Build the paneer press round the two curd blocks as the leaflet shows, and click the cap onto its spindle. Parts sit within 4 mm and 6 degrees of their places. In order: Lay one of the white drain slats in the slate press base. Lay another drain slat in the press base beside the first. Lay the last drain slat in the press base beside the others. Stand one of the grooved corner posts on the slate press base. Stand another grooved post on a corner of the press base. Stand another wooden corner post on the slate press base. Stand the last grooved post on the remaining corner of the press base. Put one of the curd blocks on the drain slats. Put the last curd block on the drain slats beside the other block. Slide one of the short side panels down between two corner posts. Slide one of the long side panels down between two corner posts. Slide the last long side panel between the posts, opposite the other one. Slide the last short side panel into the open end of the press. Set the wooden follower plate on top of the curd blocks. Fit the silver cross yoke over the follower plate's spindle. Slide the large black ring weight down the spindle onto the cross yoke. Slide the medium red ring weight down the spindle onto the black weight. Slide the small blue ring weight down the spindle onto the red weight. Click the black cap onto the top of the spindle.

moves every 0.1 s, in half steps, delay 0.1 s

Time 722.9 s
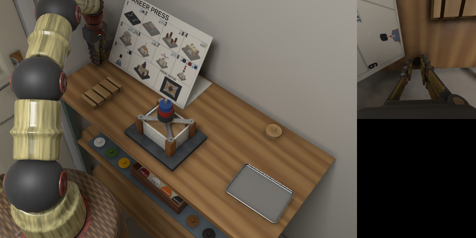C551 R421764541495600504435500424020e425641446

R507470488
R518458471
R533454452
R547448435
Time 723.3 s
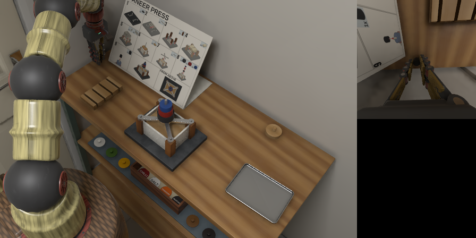C551 R423760539495600504435500424020e426636444

R557444425
R562444419
R563448417
R562448419
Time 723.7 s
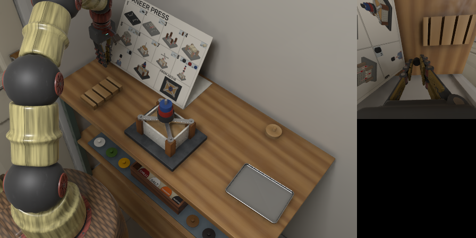C551 R435749523495600505435501424020e433617430

R563450417
R563450417
R563450417
R564450416
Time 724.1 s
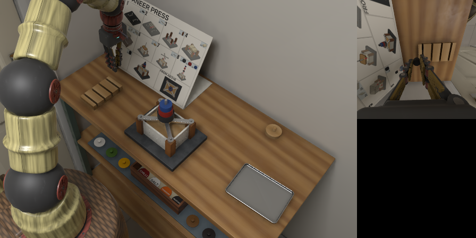C551 R446740508495600505435501424020e437607421

R564452416
R564452416
R563452417
R564454416
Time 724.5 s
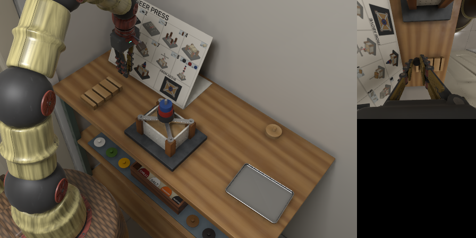C551 R459731492495600505435500424020e441597407

R563454415
R564456416
R564456416
R565456414498500499500
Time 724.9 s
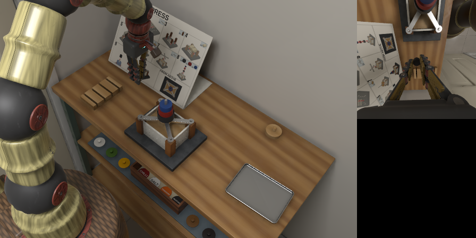C551 R472722475495600505435500424020e444589393

R565456414
R565458414
R564462416
R559470427
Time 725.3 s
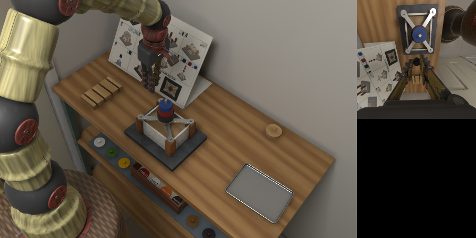C551 R485714458495600505435501424020e446583380

R549478439
R530496460
R515506479
R506508492
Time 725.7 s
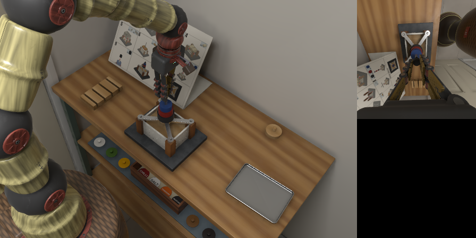C551 R495710445495600505435500424020e446581373

R502502497
hold
hold
hold
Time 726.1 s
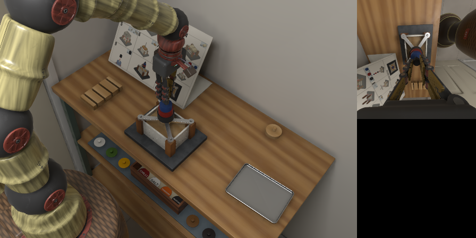C551 R495712445495600504435500424020e447581373

hold
R500500497
R500504500
R500508500
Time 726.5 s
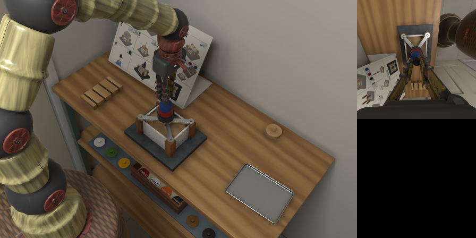C551 R495712445495600504435500424020e447581373

R501508498
R500508497
R500506497
R500508497
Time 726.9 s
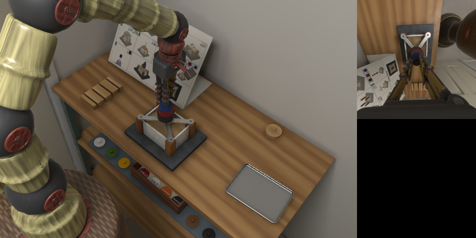C551 R495715445495600504435500424020e448582374

R501508496
R501508496
R501508496
R501510496
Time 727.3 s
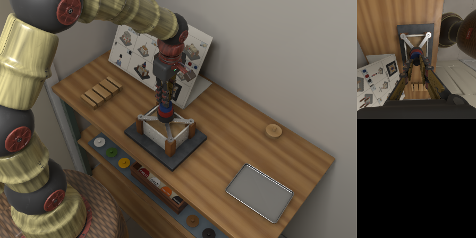C551 R495716445495600504435500424020e448583375

hold
R499510494
R501498496500500500500
hold
R500498497
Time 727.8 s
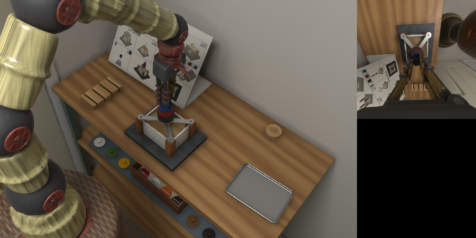C551 R495716445495600505435500424020e448583375

hold
hold
hold
R499496494
R499494494
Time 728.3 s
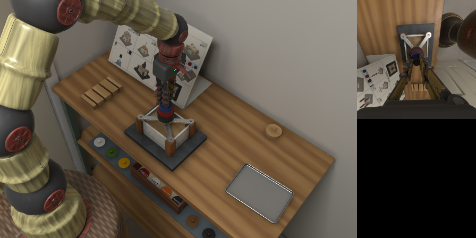C551 R495716445495600504435500424020e448583375

hold
R501492496
hold
hold
R500496497
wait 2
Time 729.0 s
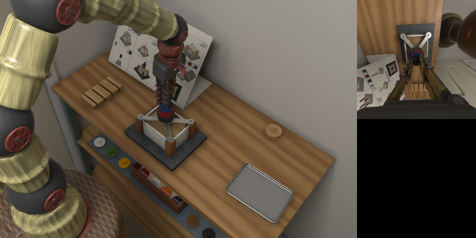C551 R495716445495600505435501424020e448583375

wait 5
R500498497500500500514
hold
hold
hold
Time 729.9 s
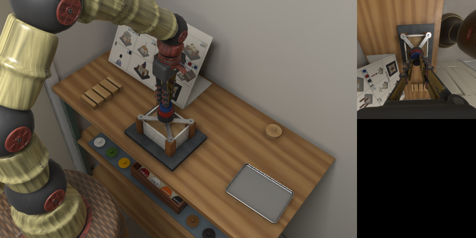C551 R495716445496600504435500424021e448583375

hold
hold
R501496496
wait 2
R500494497
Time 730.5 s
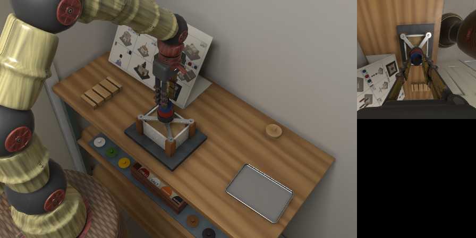C551 R495716445495600504435500424034e448583375

R500484497
R500470497500500500540
R501452496500500500540
R501438496500500500540
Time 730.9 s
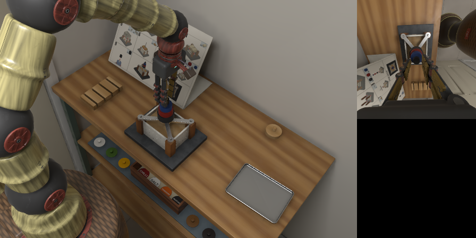C551 R495713445495600504435500424034e447582374

R501430496500500500540
R500430497500500500540
R501438498
R501454498
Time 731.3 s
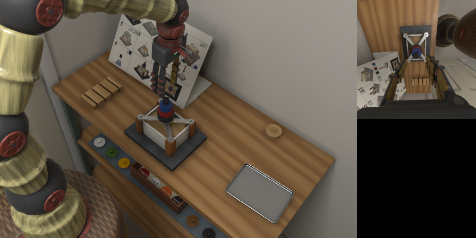C551 R495699445496600505435501424060e443579369

R500476497
hold
hold
hold
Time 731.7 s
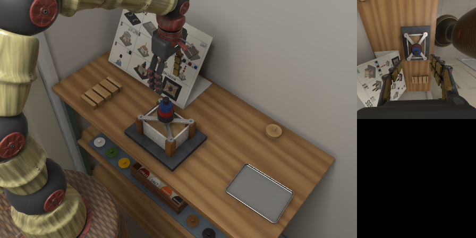C551 R495695445496600504435500424079e442577367

R501496496
hold
hold
hold
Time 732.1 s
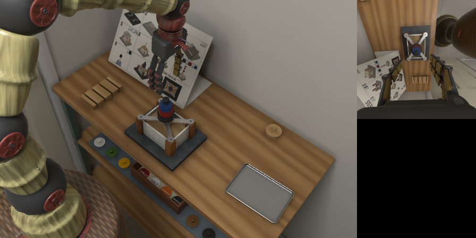C551 R495695445496600504435500424079e442577367

hold
hold
hold
hold
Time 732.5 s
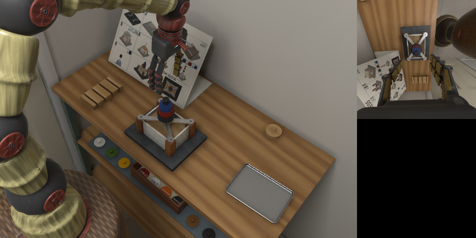C551 R495695445496600504435500424079e442577367

done
